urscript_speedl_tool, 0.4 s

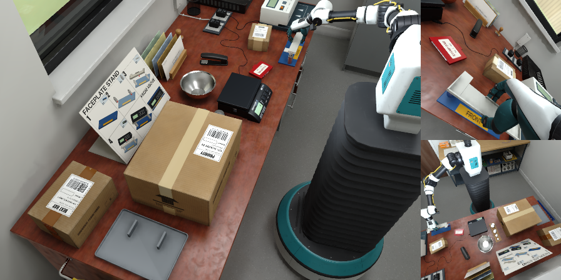R 441 1193 1589, 9 99 6, -92 6 39, 35, tips 15 21 124, 24 71 125, 6 71 125, -10 43 56, -22 42 51. Base. Camera 1284, -1 79 62, 100 1 0

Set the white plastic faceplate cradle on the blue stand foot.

speedl(in_tool([-0.002, -0.005, 0.005, 0.00, 0.00, 0.00]), a=5)
rq_move(201)
set_thumb([0.000, 0.000, 0.000])
set_index([0.000, 0.000, 0.000])
set_middle([0.000, 0.000, 0.000])
set_ring([0.000, 0.000, 0.000])
set_little([0.000, 0.000, 0.000])
set_base([0.000, 0.000, 0.000])
